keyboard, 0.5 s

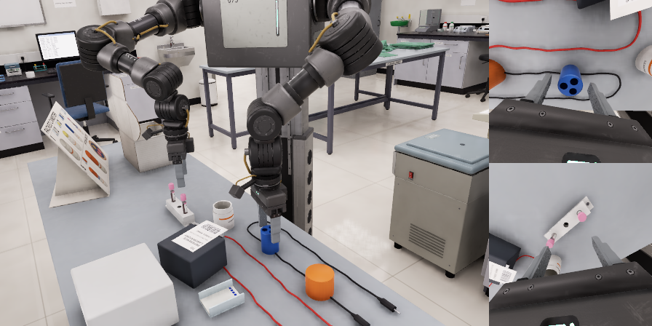R -212 456 1018, 0 100 -1, -8 1 100, 79. L 28 519 810, 0 100 0, -34 0 94, 70. Base. Camera 580, -2 38 92, 100 6 0

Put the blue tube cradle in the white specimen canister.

R> a35 r6 w24
